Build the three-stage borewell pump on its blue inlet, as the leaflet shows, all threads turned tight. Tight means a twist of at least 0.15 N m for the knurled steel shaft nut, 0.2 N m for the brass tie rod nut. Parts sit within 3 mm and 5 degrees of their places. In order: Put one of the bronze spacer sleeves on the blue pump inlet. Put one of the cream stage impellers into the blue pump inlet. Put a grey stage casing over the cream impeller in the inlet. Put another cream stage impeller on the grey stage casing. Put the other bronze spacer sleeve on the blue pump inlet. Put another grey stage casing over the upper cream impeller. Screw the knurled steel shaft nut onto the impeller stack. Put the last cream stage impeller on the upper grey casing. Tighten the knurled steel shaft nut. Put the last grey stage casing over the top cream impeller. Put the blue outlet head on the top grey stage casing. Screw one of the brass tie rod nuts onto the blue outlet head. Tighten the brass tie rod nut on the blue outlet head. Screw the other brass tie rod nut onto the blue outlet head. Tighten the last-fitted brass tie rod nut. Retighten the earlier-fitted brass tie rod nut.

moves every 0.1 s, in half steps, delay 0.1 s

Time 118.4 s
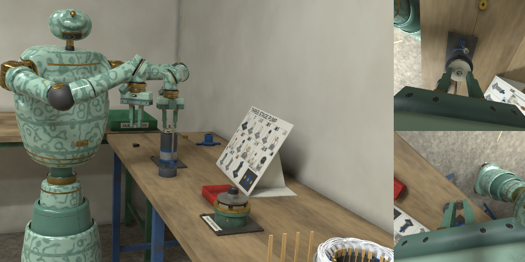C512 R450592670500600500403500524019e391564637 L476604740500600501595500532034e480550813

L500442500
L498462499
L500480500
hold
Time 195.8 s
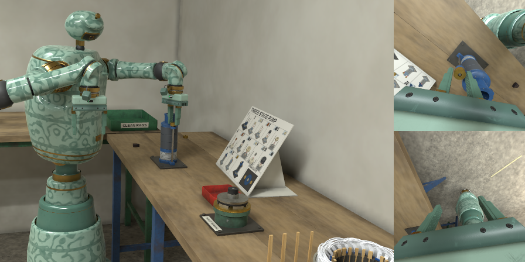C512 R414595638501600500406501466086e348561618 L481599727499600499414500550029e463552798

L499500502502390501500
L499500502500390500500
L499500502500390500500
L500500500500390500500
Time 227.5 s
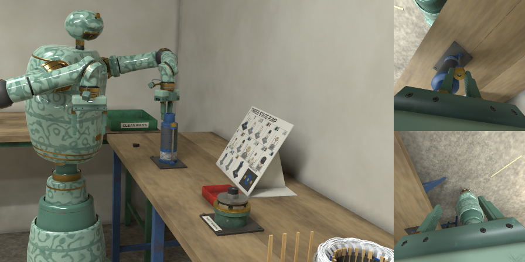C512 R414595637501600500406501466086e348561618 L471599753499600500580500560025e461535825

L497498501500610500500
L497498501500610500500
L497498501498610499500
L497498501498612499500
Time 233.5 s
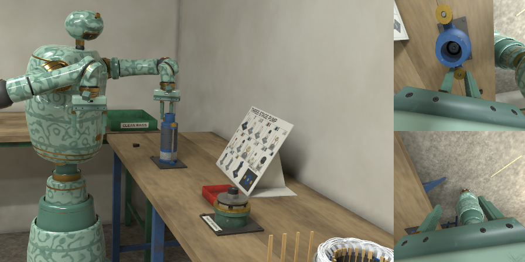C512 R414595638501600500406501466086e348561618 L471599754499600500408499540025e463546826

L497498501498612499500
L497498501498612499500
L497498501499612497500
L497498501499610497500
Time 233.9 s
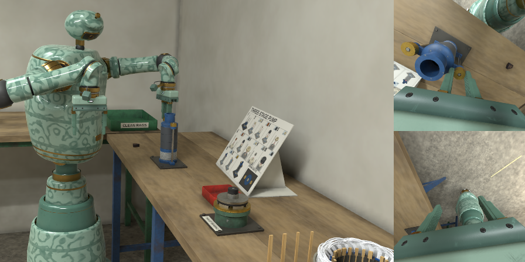C512 R414595637501600500406501466086e348561618 L471599754499600500458500591025e463541826

L497498501498612499500
L497498501500612500500
L497498501498612499500
L497498501498610499500
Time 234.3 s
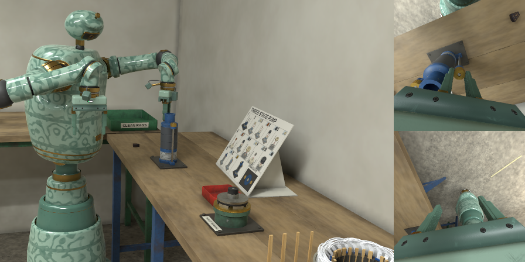C512 R414595637501600500406501466086e348561618 L471599754499600500549501587025e462537825

L497498501498612499500
L497498501500612500500
L497498501500610500500
L497498501498610499500
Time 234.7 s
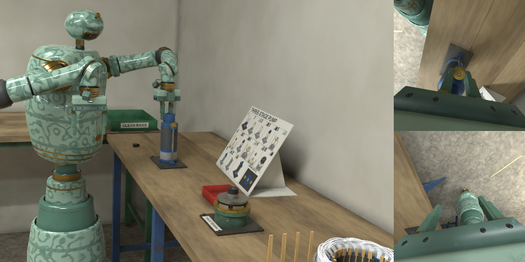C512 R414595638501600500406501466086e348561618 L471600754499600500595501533025e461534825

L497498501498612499500
L497498501501612498500
L497496501501612498500
L497496501500612500500
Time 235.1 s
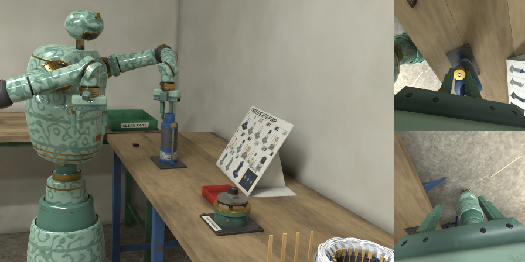C512 R414595637501600500406501466086e348561618 L471600754499600500587501451025e461532824

L497496501498610499500
L497496501498610499500
L497496501498610499500
L497496501499612497500
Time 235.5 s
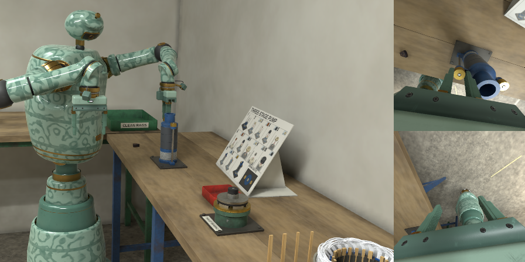C512 R414595637501600500406501466086e348561618 L471600754499600500512500401025e460529824

L497496501499612497500
L497496501500610500500
L497496501500604500510
L497496501500564500504
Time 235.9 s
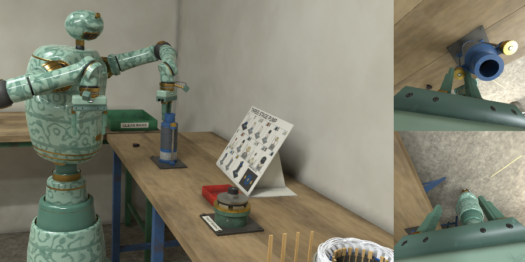C512 R414595638501600500406501466086e348561618 L471599754500600500440500420035e460528824

L500498500500516500500
L500500500500456500500
L500500500500412500500
L499498502500394500500
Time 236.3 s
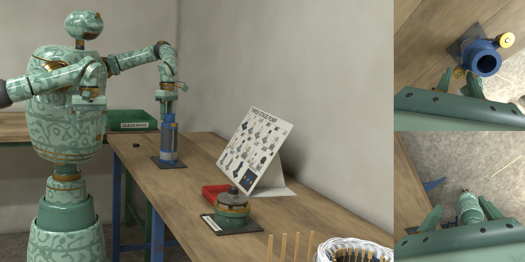C512 R414595638501600500406501466086e348561618 L471599754500600500476500403029e460528824

L499498502500390500500
L500500500499388502500
L500500500499390502500
L500500500500388500500
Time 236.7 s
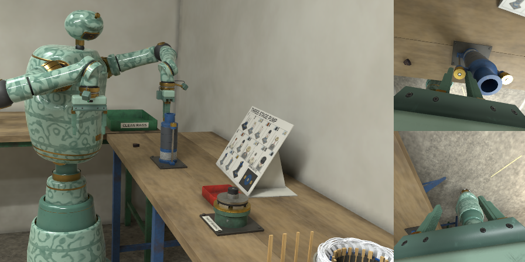C512 R414595638501600500406501466086e348561618 L471599754499600500546500411029e460530824

L498498499500388500500
L497498501500390500500
L499500502502390501500
L500500500500390500500
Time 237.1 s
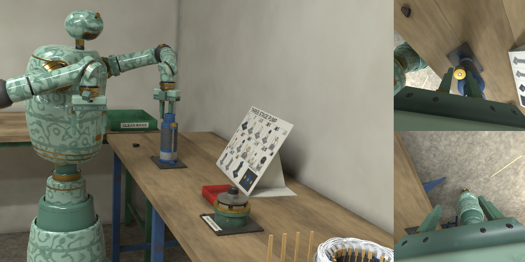C512 R414595638501600500406501466086e348561618 L471599754500600500597501475029e461532825

L498500499500390500500
L498500499499388502500
L500498500500388500500
L500500500500390500500
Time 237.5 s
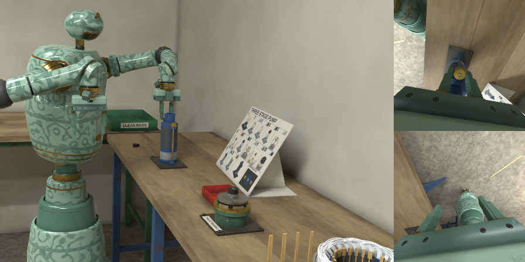C512 R414595638501600500406501466086e348561618 L471599754499600500583501555029e461535825

L499500502500390500500
L499500502500390500500
L500500500502390501500
L498500499501390503500
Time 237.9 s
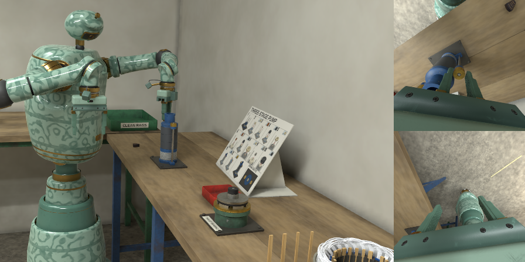C512 R414595638501600500406501466086e348561618 L471599754499600500515500599029e462539826

L498498499500388500500
L499498502500388500500
L499498502500390500500
L500500500500390500500
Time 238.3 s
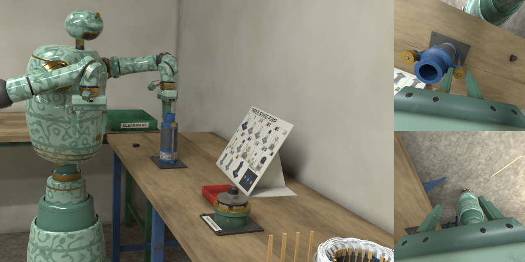C512 R414595638501600500406501466086e348561618 L471599754500600500436500577029e463542826

L500500500500390500500
L498500499501388503500
L498500499501388503500
L500500500500390500500
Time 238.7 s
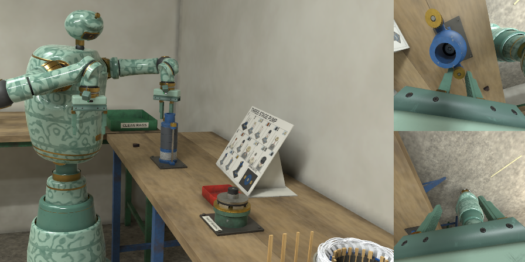C512 R414595638501600500406501466086e348561618 L471599753499600500400499494029e463547826

L499500502500398500500
L499500502500436500500
L498500499500478500500
hold
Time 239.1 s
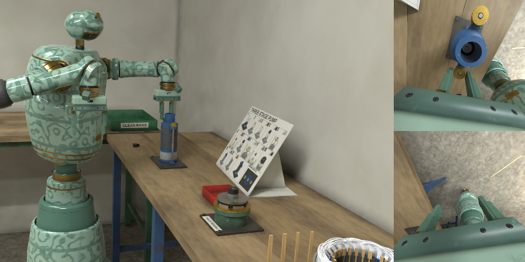C512 R414595638501600500406501466086e348561618 L471599754500600499410499456029e463550826

hold
L499498502500500500471
hold
hold
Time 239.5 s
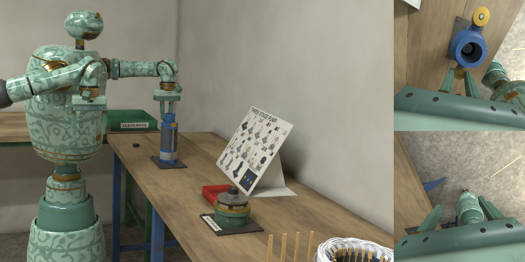C512 R414595638501600500406501466086e348561618 L471599754500600500410499456024e463550826

hold
L498498499500508500500
L498498499500546500500
L498498499500588500500
L498498499500608500500
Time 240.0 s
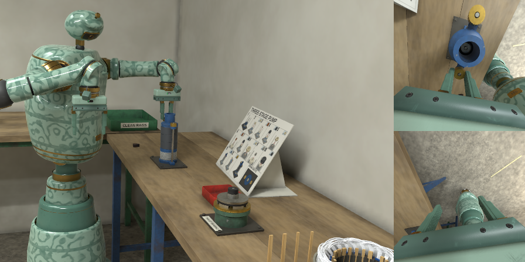C512 R414595638501600500406501466086e348561618 L471599754500600500402499479024e463548826

L497498501500612500500
L497498501500610500500
L497498501498610499500
L497498501499610497500
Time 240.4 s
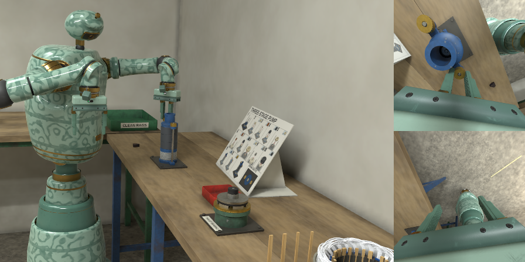C512 R414595638501600500406501466086e348561618 L471599754499600500425499566024e463543826

L497498501499612497500
L497498501500612500500
L497498501500610500500
L499498502500610500500
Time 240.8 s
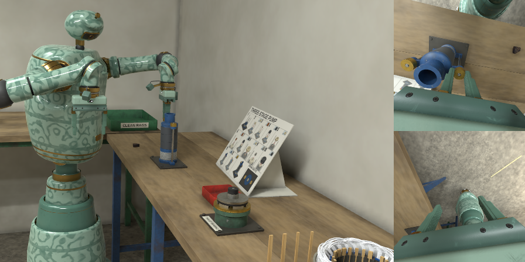C512 R414595638501600500406501466086e348561618 L471599754499600500489500599024e462539826

L499498502500610500500
L500498500499612497500
L498498499499612497500
L498498499498610499500
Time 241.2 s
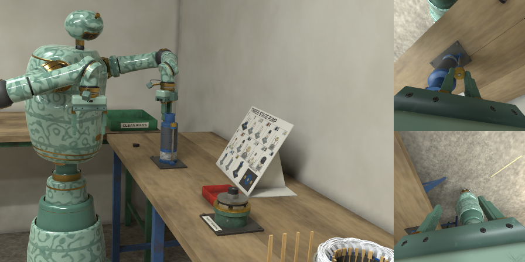C512 R414595638501600500406501466086e348561618 L471600754499600500566501575024e462536825

L498498499500612500500
L497498501500612500500
L498496499498612499500
L498496499498610499500
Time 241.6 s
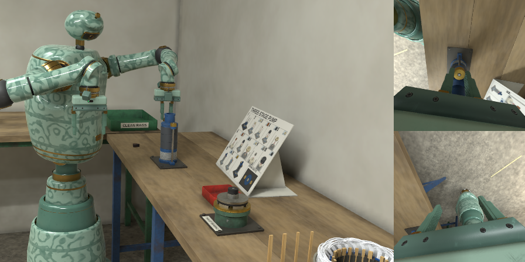C512 R414595638501600500406501466086e348561618 L471600754499600500600501501024e461533825

L498496499499610497500
L498496499499610497500
L498496499498612499500
L497496501500612500500
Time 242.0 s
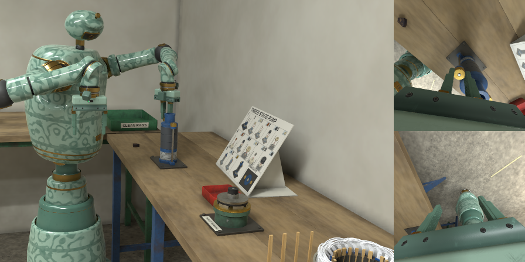C512 R414595638501600500406501466086e348561618 L471600754500600500568500427024e460530824

L497496501498610499500
L497496501498610499500
L497496501498610499500
L497496501500610500500
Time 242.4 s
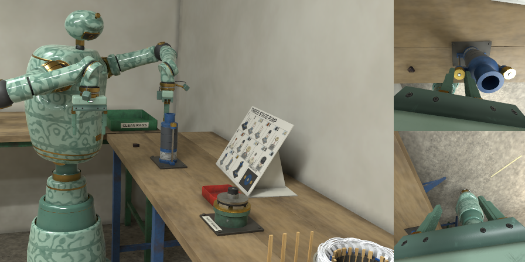C512 R414595637501600500406501466086e348561618 L471600754500600500491500400024e460528824

L497496501500604500510
L497496501500564500506
L497498501500514500500
L500500500500458500500
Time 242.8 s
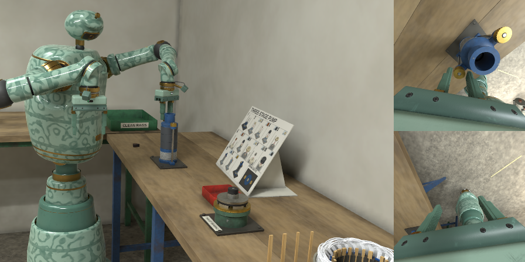C512 R414595638501600500406501466086e348561618 L471599754499600500437500422030e459527823

L500500500500412500500
L500500500500392500500
L499498502500390500500
L499498502500388500500
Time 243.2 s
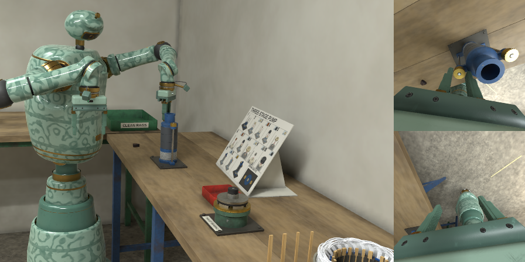C512 R414595638501600500406501466086e348561618 L471599754500600500506500400030e460529824

L500500500500388500500
L500500500499390502500
L500498500499390502500
L497500501502388501500
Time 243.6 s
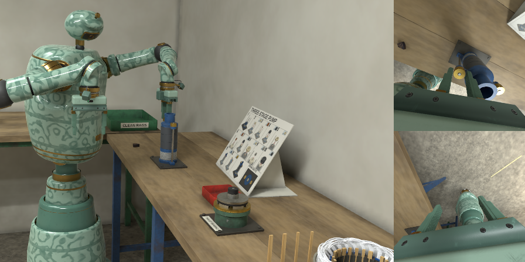C512 R414595638501600500406501466086e348561618 L471599754499600500578500438030e461531825

L497500501502388501500
L498500499500390500500
L500498500500390500500
L500500500500390500500
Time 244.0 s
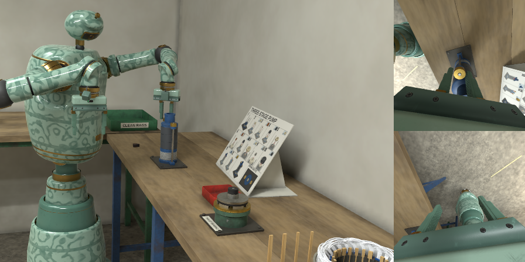C512 R414595638501600500406501466086e348561618 L471599754499600500600501506030e461534825

L500500500500388500500
L498500499500388500500
L499500502502390501500
L499498502502390501500
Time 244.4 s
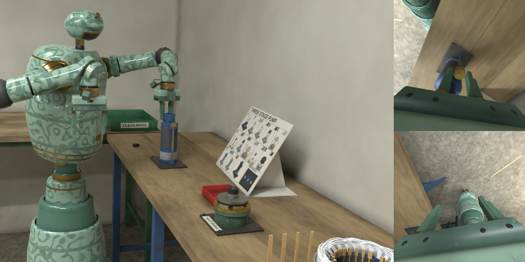C512 R414595638501600500406501466086e348561618 L471599753499600500562501578030e462537825

L500498500500390500500
L498500499500388500500
L499500502500390500500
L500500500500390500500
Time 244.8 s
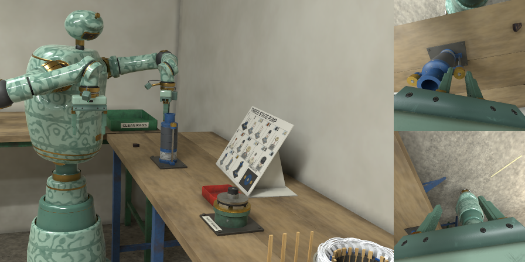C512 R414595638501600500406501466086e348561618 L471599754499600500483500599030e462540826

L500498500500396500500
L498500499500436500500
L497500501500478500500
hold
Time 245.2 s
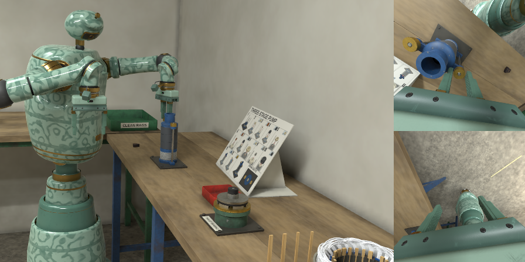C512 R414595638501600500406501466086e348561618 L471599754500600499431500572030e463543826

hold
L500498500500500500470
hold
hold
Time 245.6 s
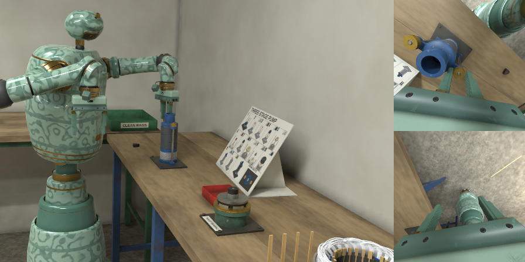C512 R414595638501600500406501466086e348561618 L471599754500600499430500572025e463543826

hold
L497500501500508500500
L497500501500548500500
L497500501500588500500
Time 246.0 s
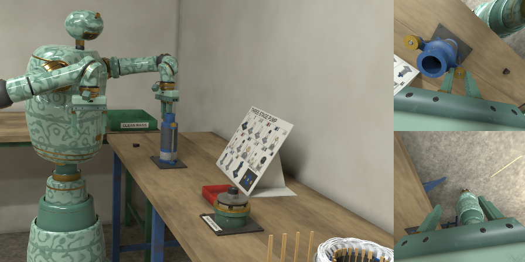C512 R414595638501600500406501466086e348561618 L471599754500600499442500581025e463542826

L497500501500608500500
L497500501500612500500
L497500501500612500500
L497498501500612500500
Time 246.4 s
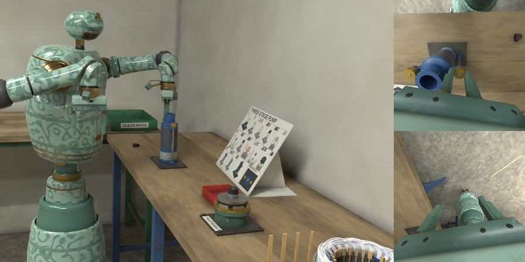C512 R414595638501600500406501466086e348561618 L471599754499600500509500600025e462538826

L497498501500610500500
L497498501498610499500
L497498501498610499500
L497498501500612500500
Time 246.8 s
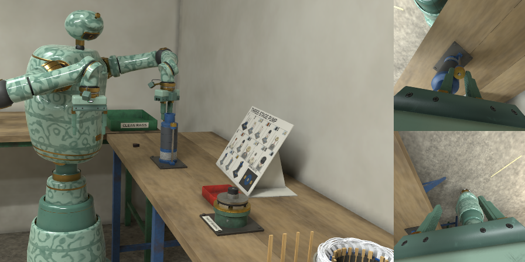C512 R414595638501600500406501466086e348561618 L471599754499600500580501560025e461535825

L497498501500612500500
L497498501500610500500
L497498501498612499500
L497498501498612499500
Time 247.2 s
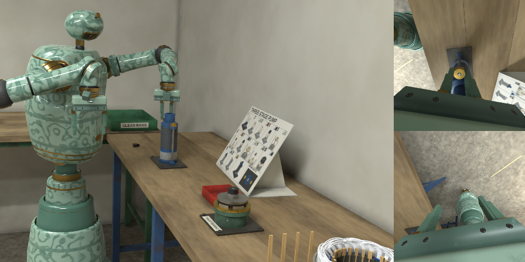C512 R414595638501600500406501466086e348561618 L471599754499600500598501481025e461532825

L497498501501612498500
L498498499501612498500
L498498499500612500500
L497498501500612500500
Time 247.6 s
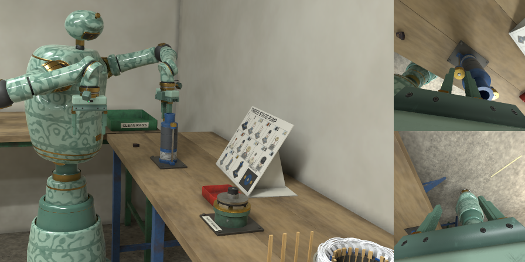C512 R414595638501600500406501466086e348561618 L471599754500600500552500415025e460530824

L497498501500614500500
L497498501500614500500
L500498500500612500500
L500498500500604500500
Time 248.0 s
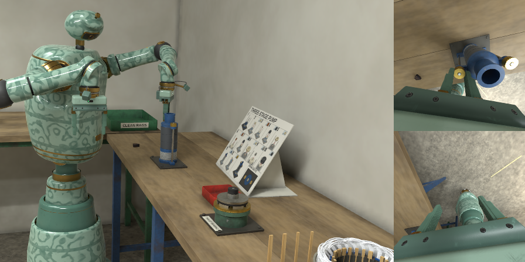C512 R414595638501600500406501466086e348561618 L471599754500600500472500404025e460528823

L500498500498568499500
hold
L498500499500506500500
hold
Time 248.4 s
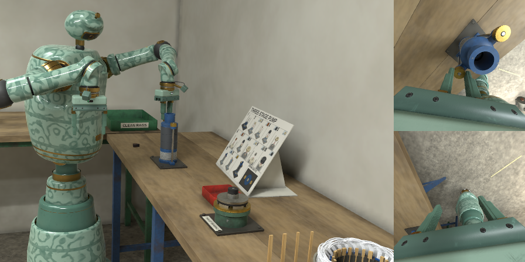C512 R414595638501600500406501466086e348561618 L471599754499600499437499422025e459527823

hold
L498500499500500500510
L498500499500500500506
hold
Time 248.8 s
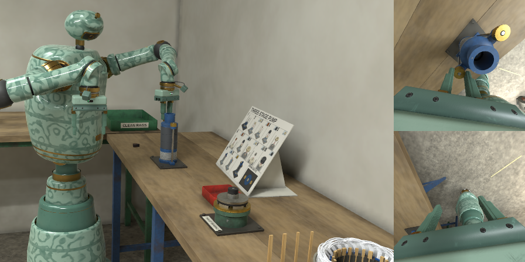C512 R414595638501600500406501466086e348561618 L471599754499600500436499423035e460527823

L499498502
hold
hold
hold
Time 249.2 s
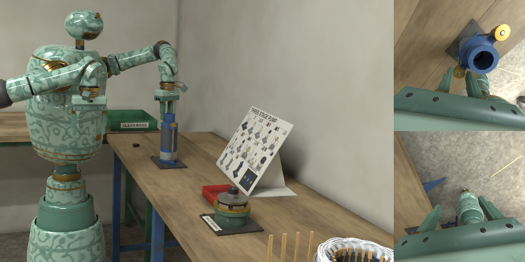C512 R414595638501600500406501466086e348561618 L471599754499600500436499423031e459527824

L500484500
L500464500500498500500
L500444500500496500500
L501436498500488500500
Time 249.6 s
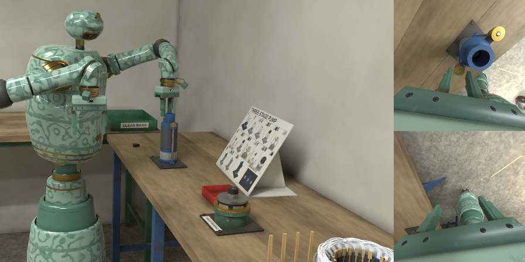C512 R414595638501600500406501466086e348561618 L471592754499600500437499422031e458524824

L502456492500466500500
L504480487500440500500
L505494483502416501500
L507498479502400501500
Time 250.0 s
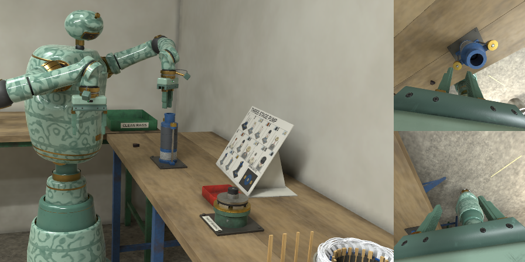C512 R414595638501600500406501466086e348561618 L472586750499600500484500401031e457521821

L507500479500394500500
L509500480500392500500
L509500480500392500500
L507500479500392500500
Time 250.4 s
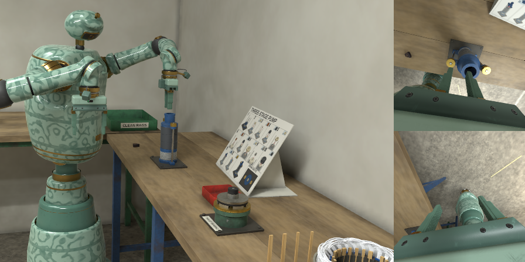C512 R414595638501600500406501466086e348561618 L474586746499600500553501415031e458522816

L507500479500392500500
L507500479500392500500
L509500480500394500500
L509498478500394500500
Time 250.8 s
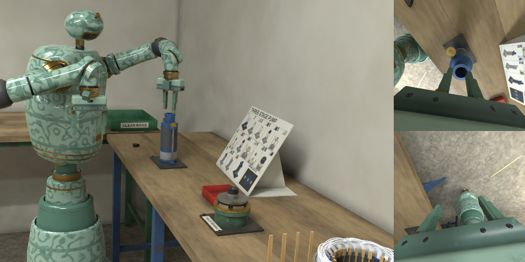C512 R414595638501600500406501466086e348561618 L476586742499600500598501480031e459524812

L509498478500392500500
L507500479501392498500
L507500479500392500500
L507500479500392500500
